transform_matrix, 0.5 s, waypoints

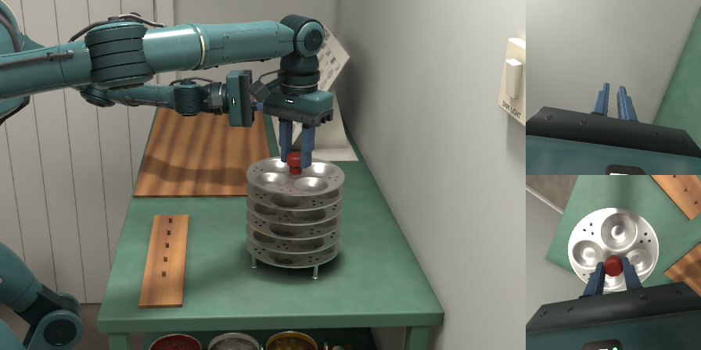R 614 -246 199, 1 0 -100, -63 78 0, 30. L 667 13 224, 93 -37 7, 7 -1 -100, 16. Base. Camera 305 -1276 628, 22 89 -40, 97 -23 2
right matrix: -0.776 -0.631 0.007 0.614 -0.631 0.776 0.003 -0.246 -0.007 -0.002 -1.000 0.199; gripper: 0.030
left matrix: -0.372 0.067 0.926 0.667 -0.928 -0.015 -0.371 0.013 -0.012 -0.998 0.068 0.224; gripper: 0.016
base: 0.000 0.000 0.000

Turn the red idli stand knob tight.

right matrix: -0.630 -0.776 0.000 0.615 -0.776 0.630 0.009 -0.247 -0.007 0.005 -1.000 0.198; gripper: 0.045
left matrix: -0.373 0.068 0.925 0.667 -0.928 -0.018 -0.373 0.013 -0.009 -0.997 0.070 0.224
base: 0.001 -0.001 0.001
